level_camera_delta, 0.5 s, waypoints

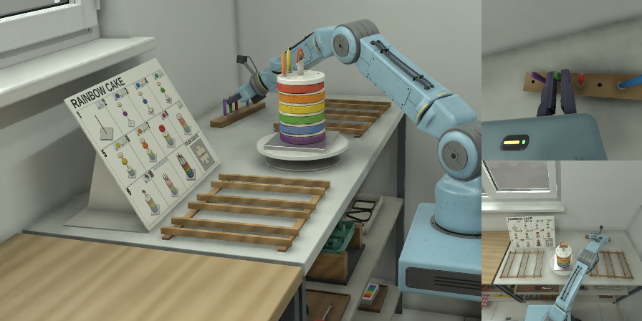R -52 508 2109, -82 50 30, 35 1 94, 8. Base. Camera 570, -2 31 95, 100 5 0

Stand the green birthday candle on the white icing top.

R507468494500497499498
